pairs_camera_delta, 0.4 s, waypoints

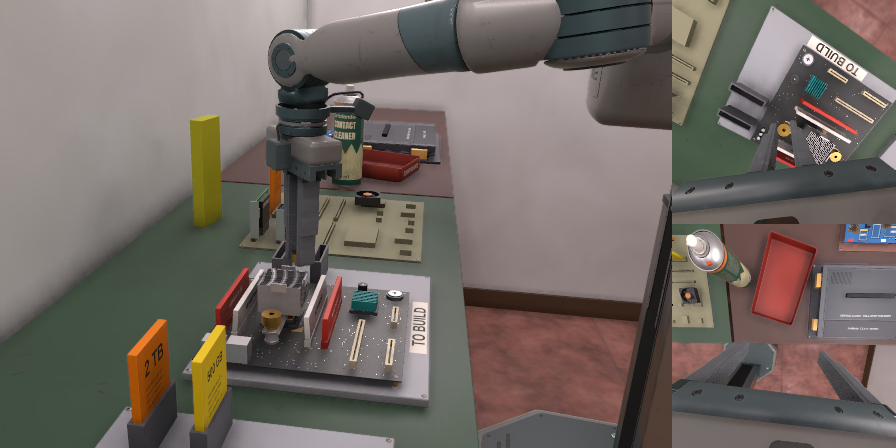R 242 -394 1591, -3 94 33, 27 -31 91, 128. L -49 39 883, -4 94 33, 50 30 -81, 22. Base. Camera 411, 3 -94 -33

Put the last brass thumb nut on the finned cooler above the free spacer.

R: position x=+0 y=+0 z=+0 | L: position x=-10 y=+17 z=-7 rotation rx=+0.2 ry=-6.1 rz=-2.2 grip=-22 | base forward=+0 left=+0 turn_left=+0.0
